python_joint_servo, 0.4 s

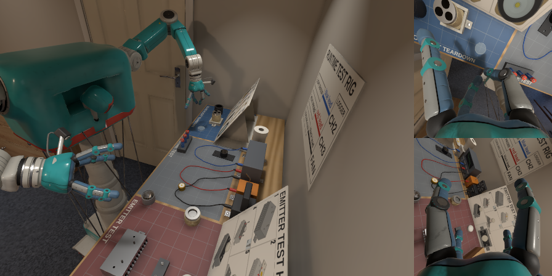R joints 26 76 -21 127 86 -30 80, 465 -223 312, 60 72 -34, 79 -60 12, 126, tips 0 -73 123, 72 0 123, 0 72 123, -72 0 123. L joints -8 118 -9 130 -86 57 26, 303 461 183, 11 7 -99, 97 -22 9, 7, tips 0 10 123, 92 0 112, 0 -10 123, -92 0 112. Torso joints 531. Base. Camera 804 -424 664, -36 73 -58, 88 47 5
right.servo_j([0.445, 1.323, -0.364, 2.213, 1.496, -0.520, 1.396])
right.gripper.move(0.126)
right.move_thumb(0.000, -0.073, 0.123)
right.move_index(0.072, 0.000, 0.123)
right.move_middle(0.000, 0.072, 0.123)
right.move_ring(-0.072, 0.000, 0.123)
left.servo_j([-0.141, 2.054, -0.155, 2.269, -1.508, 0.995, 0.453])
left.gripper.move(0.007)
left.move_thumb(0.000, 0.010, 0.123)
left.move_index(0.092, 0.000, 0.112)
left.move_middle(0.000, -0.010, 0.123)
left.move_ring(-0.092, 0.000, 0.112)
torso.move(0.531)
base.move(0.000, 0.000, 0.000)

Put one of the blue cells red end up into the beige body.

left.servo_j([0.213, 1.894, -0.494, 2.292, -1.569, 1.073, 0.481])
left.move_thumb(0.000, 0.011, 0.123)
left.move_index(0.096, 0.000, 0.108)
left.move_middle(0.000, -0.011, 0.123)
left.move_ring(-0.096, 0.000, 0.108)
